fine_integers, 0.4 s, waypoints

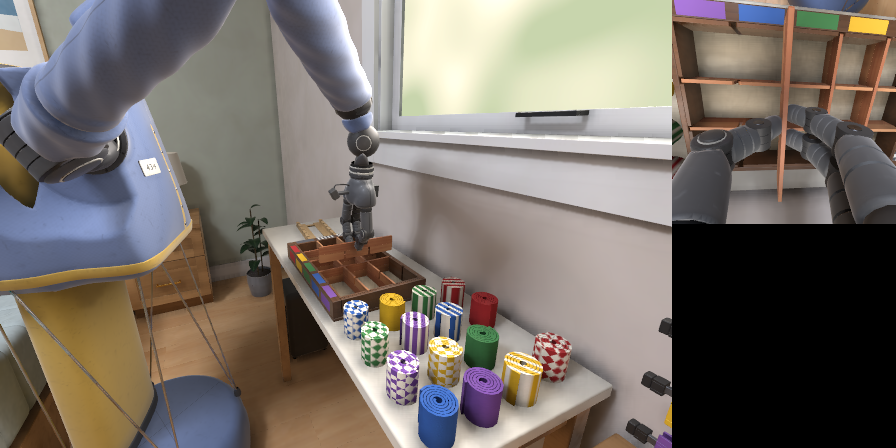R 675 -140 120, -5 9 -99, -27 96 10, 0, tips 0 -12 175, 15 10 178, -15 10 177. Base. Camera 530 -929 434, 11 94 -31, 99 -12 -3
67509,-13999,12048,4182,-30688,-1420,0,0,-1162,17539,1517,953,17757,-1517,978,17747,0,0,0

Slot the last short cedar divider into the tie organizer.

68868,-20224,11213,4306,-30655,-1435,0,0,1034,16346,1517,-762,16940,-1517,-723,16939,2,1,-3
